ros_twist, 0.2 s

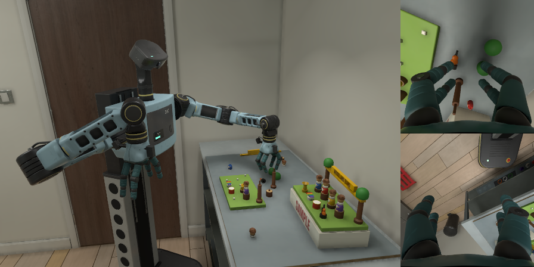R 279 -370 270, 0 0 -100, 0 100 0, 112, tips 19 -66 131, 19 66 131, -19 66 131, -19 -66 131. L 526 264 82, 1 1 -100, 62 78 1, 46, tips 19 31 131, 19 -31 131, -19 -30 131, -19 30 131. Base. Camera 762 -957 652, -41 86 -30, 91 42 -5

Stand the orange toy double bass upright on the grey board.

right_twist: {linear: {x: 0.000, y: 0.000, z: 0.000}, angular: {x: 0.00, y: 0.00, z: 0.00}}
right_gripper: {position: 0.112}
right_thumb: {thumb_x: 0.000, thumb_y: 0.000, thumb_z: 0.000}
right_index: {index_x: 0.000, index_y: 0.000, index_z: 0.000}
right_middle: {middle_x: 0.000, middle_y: 0.000, middle_z: 0.000}
right_ring: {ring_x: 0.000, ring_y: 0.000, ring_z: 0.000}
left_twist: {linear: {x: -0.068, y: -0.040, z: -0.063}, angular: {x: 0.00, y: -0.01, z: -0.81}}
left_gripper: {position: 0.045}
left_thumb: {thumb_x: 0.000, thumb_y: 0.000, thumb_z: 0.000}
left_index: {index_x: 0.000, index_y: 0.000, index_z: 0.000}
left_middle: {middle_x: 0.000, middle_y: 0.000, middle_z: 0.000}
left_ring: {ring_x: 0.000, ring_y: 0.000, ring_z: 0.000}
cmd_vel: {linear: {x: 0.000, y: 0.000}, angular: {z: 0.00}}
